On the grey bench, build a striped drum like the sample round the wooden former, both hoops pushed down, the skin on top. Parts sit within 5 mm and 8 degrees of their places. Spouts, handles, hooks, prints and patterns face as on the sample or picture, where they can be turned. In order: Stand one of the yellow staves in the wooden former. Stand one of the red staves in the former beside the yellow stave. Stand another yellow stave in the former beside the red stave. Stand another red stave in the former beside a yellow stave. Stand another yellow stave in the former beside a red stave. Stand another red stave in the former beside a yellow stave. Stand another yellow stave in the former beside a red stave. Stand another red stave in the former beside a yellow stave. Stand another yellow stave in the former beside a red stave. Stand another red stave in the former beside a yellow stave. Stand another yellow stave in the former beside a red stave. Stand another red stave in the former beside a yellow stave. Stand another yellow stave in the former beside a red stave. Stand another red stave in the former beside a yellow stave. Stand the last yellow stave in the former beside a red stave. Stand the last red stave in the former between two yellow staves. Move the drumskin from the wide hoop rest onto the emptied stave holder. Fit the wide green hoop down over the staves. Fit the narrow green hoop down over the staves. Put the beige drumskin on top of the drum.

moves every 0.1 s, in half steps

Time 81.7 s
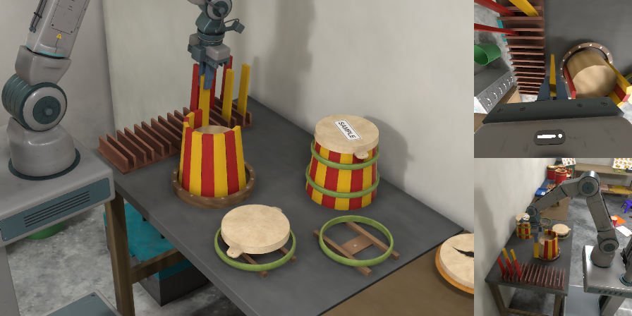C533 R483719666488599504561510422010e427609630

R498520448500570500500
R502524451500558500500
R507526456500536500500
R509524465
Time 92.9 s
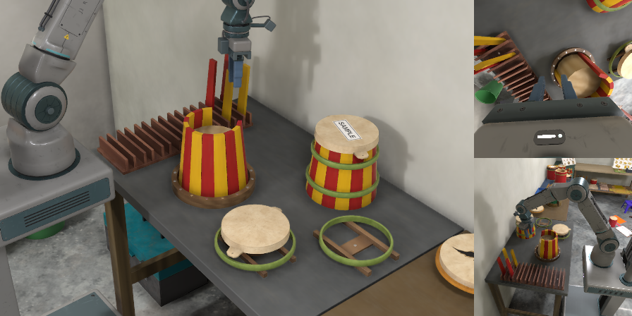C533 R503717670496599488522489403032e434617641

R495502579502582500500
R495500579500582500500
R497500582500580500500
R496500583500580500500
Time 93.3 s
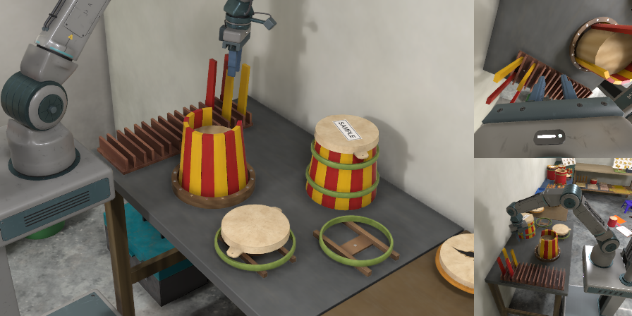C533 R502717686491599492466489406032e436624651

R497502582500582500500
R495506581500580500500
R495522579500566500500
R493538570500550500500
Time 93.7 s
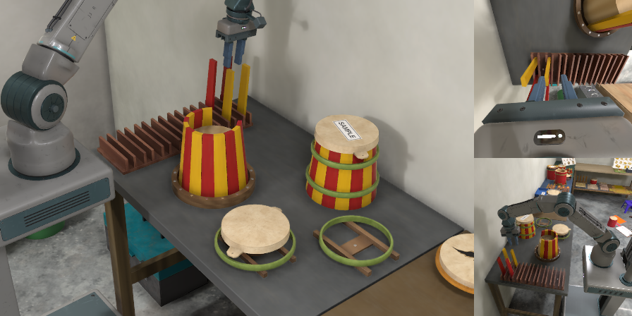C533 R501720702488599497426489434032e436632660

R491558547502528500500e501538537
R490570522
R491568504
R494554501500500500500
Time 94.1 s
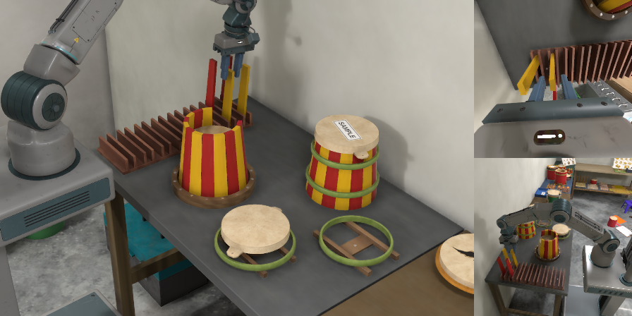C533 R499731707488599498420489441032e437639666

R496530499
R498512500
hold
hold
hold
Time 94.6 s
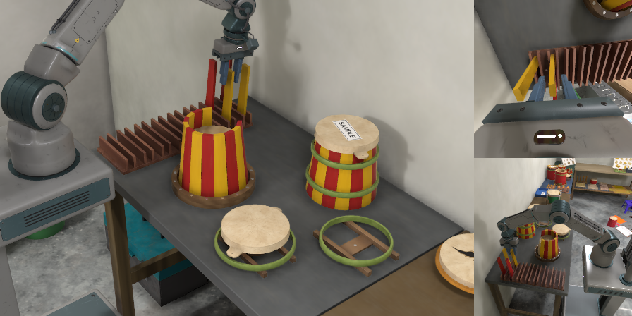C533 R499735707488599498420489441032e437640667

R500498500500500500468
hold
hold
hold
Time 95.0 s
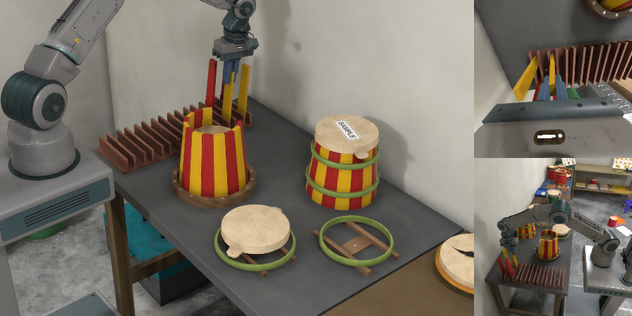C533 R499735707488599498420489441010e437640667

R500488498
R502470500
R502446500
R502428500
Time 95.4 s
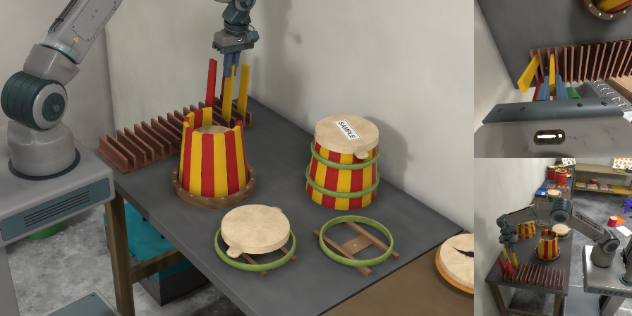C533 R499730707488599498420489441010e437638666

R505426489500492500500
R511440470500480500500
R516462450500460500500
R518478443500440500500
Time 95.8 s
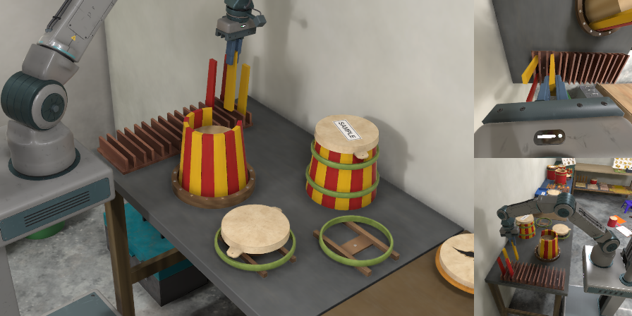C533 R501717700488599496433489427010e436632661

R517488440500426500500
R514496442500422500500
R517498440500422500500
R515500440500422500500
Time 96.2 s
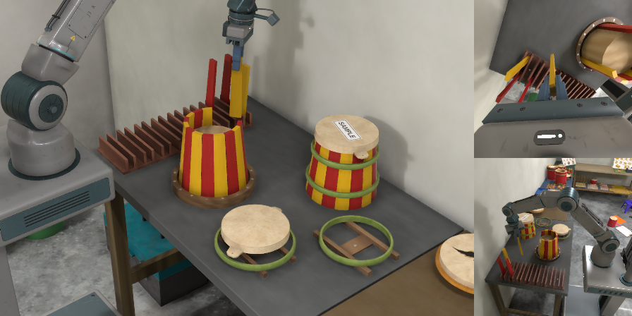C533 R505716688492599491480489403010e437628654

R517500440500422498500
R515502440500422500500
R517500438500420500500
R517502438500420500500
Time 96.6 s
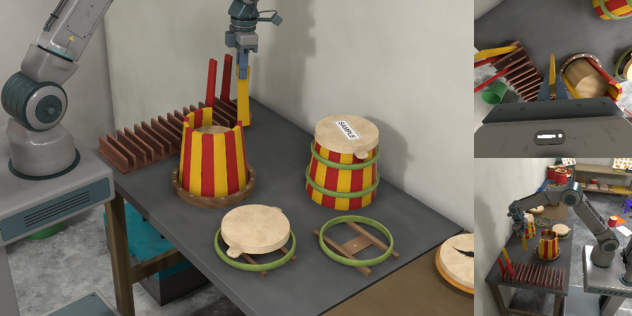C533 R508717676497599489534490406010e438623646

R517500438500422500500
R517500438498422500500
R517502438498422500500
R517502438500420500500
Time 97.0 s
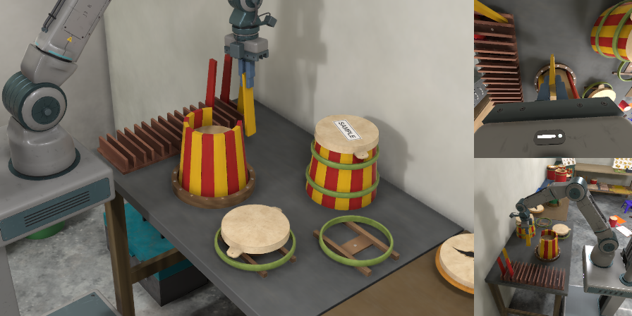C533 R511717664504599488577490437010e439618638

R518502436500420500500
R518502436500422500500
R513506437500422500500
R509510436500422500500
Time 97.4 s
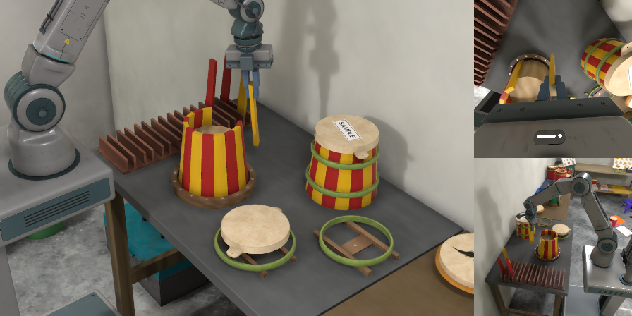C533 R514718651509599492599490487010e439615627

R501516436498428500500
R488524437499440498500
R477530451500460500500
R468530470500480500500
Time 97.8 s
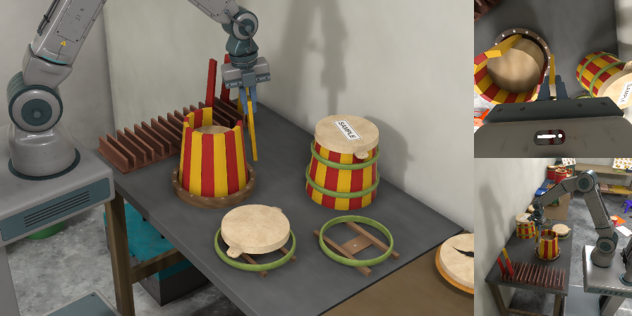C533 R511723640511599496597490523010e439612619

R474524488
R486512499
hold
hold
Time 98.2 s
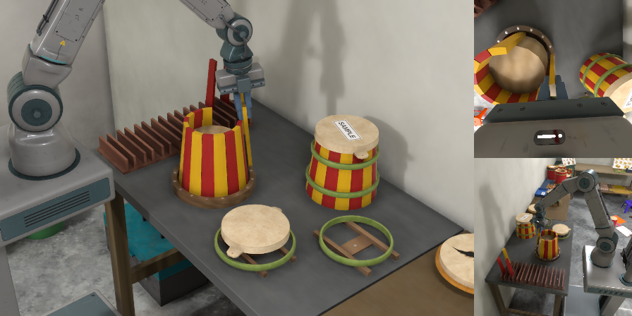C533 R509726639511599496596490524010e438612618

R492510498
R485520494
R483530494
R491530496
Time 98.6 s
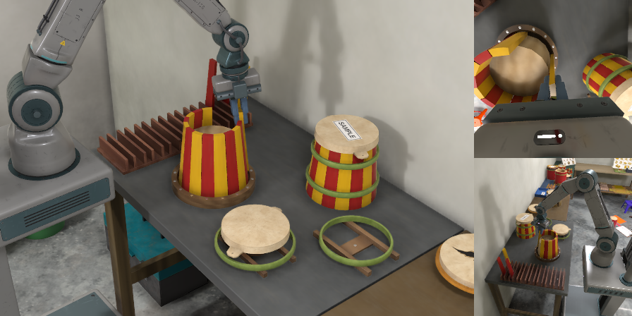C533 R506730638511599496597490524010e438612618

R495532497
R499530498
R500520500
hold
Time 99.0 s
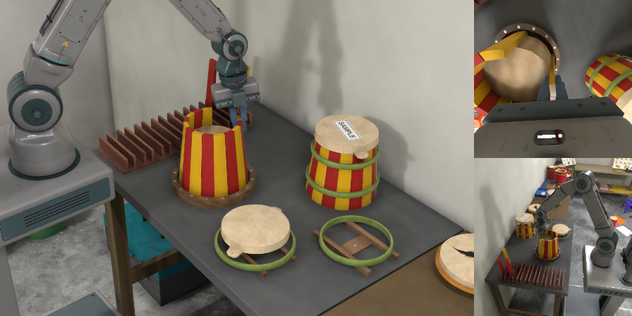C533 R506735638511599496597490524010e441614619

R500502500
hold
hold
R500502500500500500522
hold
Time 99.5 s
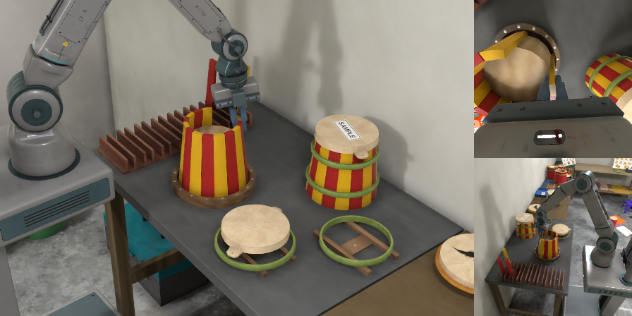C533 R506735638511599496597490524013e441614619

hold
hold
R498490500
R498470501
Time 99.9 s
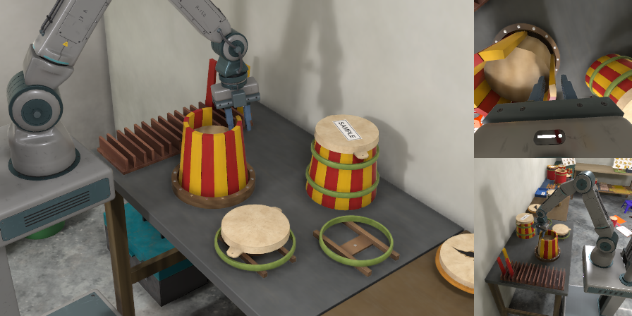C533 R506734638511599496597490524032e441614619

R493446504
R491426512500498500500
R486426534500496502500
R481440568499494504500
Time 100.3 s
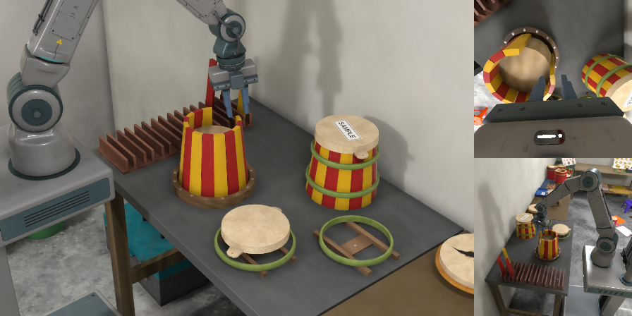C533 R504722641511599496596490525032e433609617

R478466600499490506500
R475484621498484508500
R474496632498480510500
R474500634498480510500
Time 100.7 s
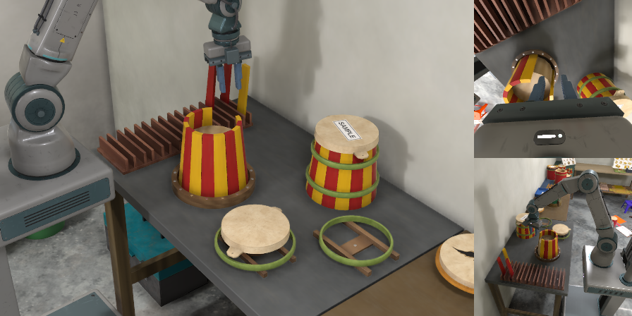C533 R499717663507600495594496535032e434611625

R474502634498482510500
R474502632496482509500
R474500632496480509500
R474500632496480509500
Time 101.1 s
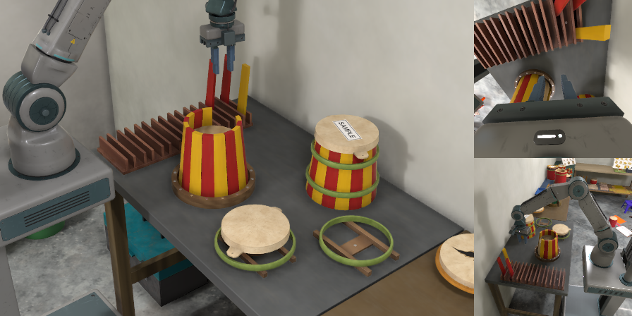C533 R494717690501600493588503547032e439619638

R474500632496480509500e517560582
R475504630496482509500
R475516618496484507500
R481532594497490503500
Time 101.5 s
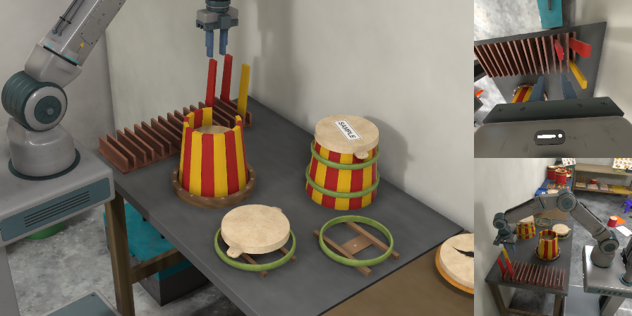C533 R489718716496599489581510557032e442632654

R487552561500494502500
R491568529
R495570503
R498560493
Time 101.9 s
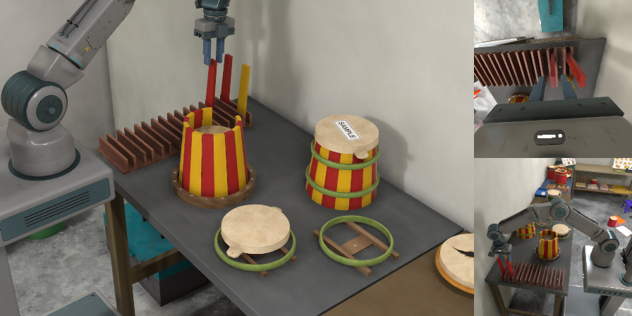C533 R487730723495599488579511560032e445641662

R497540495
R499520498
hold
hold
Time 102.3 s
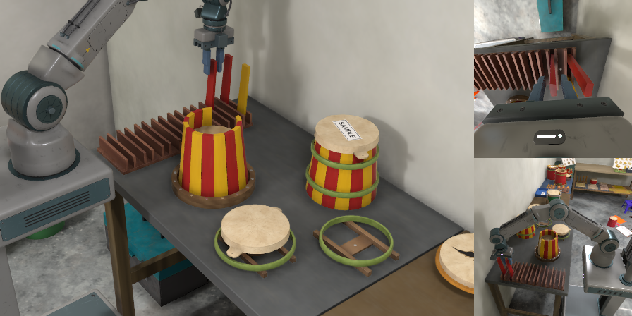C533 R487736723495599488580511560032e445642662

hold
R500498500500500500468
hold
hold
hold
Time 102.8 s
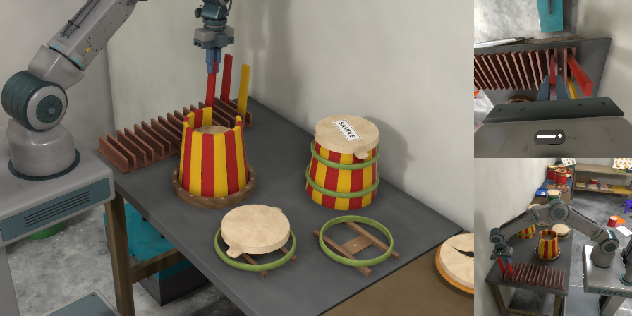C533 R487735723495599488580511560010e445642662

R500496500
R500478500
R500456500
R502434499
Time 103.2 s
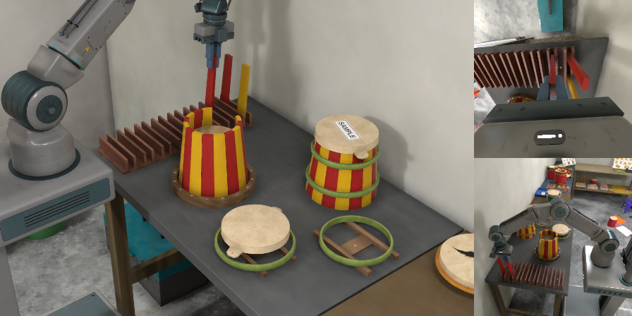C533 R487730723495599488580511560010e445641661

R505424495500504500500
R512432476500516500500
R519450455500530500500
R525472440500552500500
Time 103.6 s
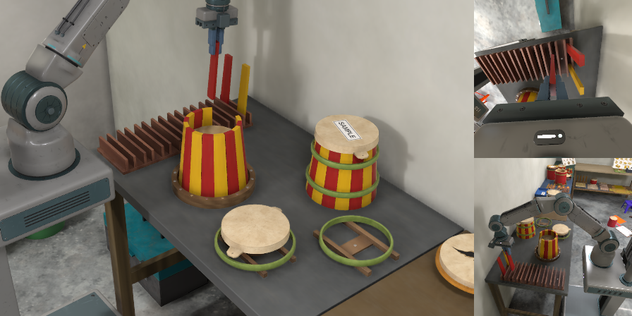C533 R489719719494599489585511551010e443635657

R526484434500570500500
R524494434500578502500
R524496436500580502500
R523500438500580500500
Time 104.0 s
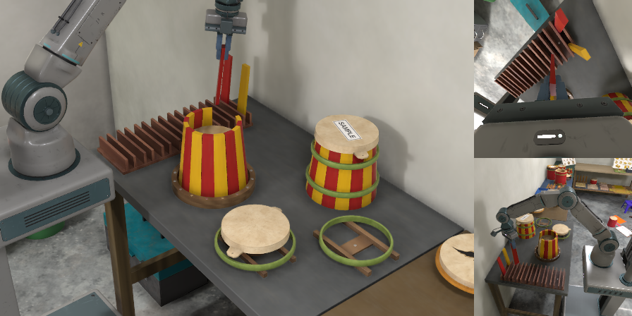C533 R495716704489599494599511495010e443629649

R521500439500580500500
R519500439500580500500
R521500437500580500500
R521502437500580500500
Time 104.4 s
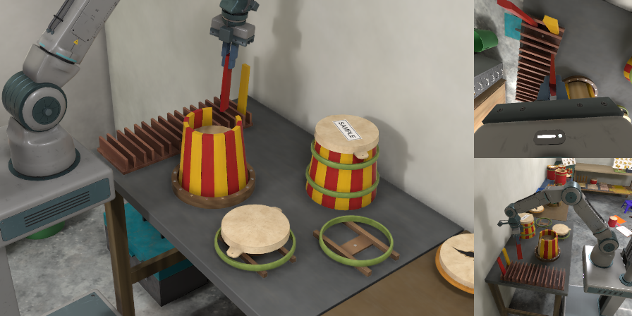C533 R499717692488599501582510443010e441624643

R521502439500580502500
R521502441500580502500
R521502441500580500500
R519500441498580500500
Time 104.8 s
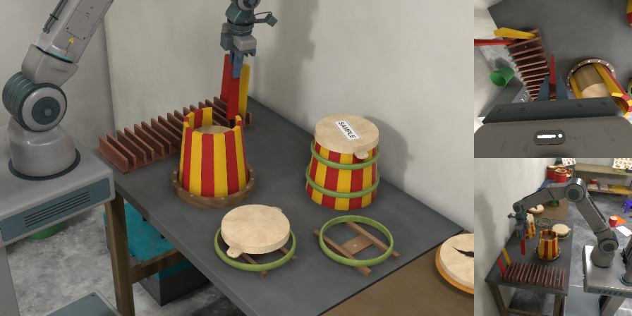C533 R503717680490599507539511409010e440620639

R519500441498580500500
R520502443500580500500
R520502443500582500500
R518502443500582500500
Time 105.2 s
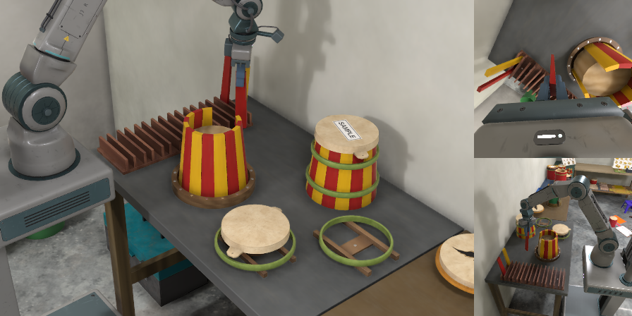C533 R507718668496599511484510402010e437617636

R518504445500580500500
R514506444500580500500
R508510440500578502500
R499520436500570500500
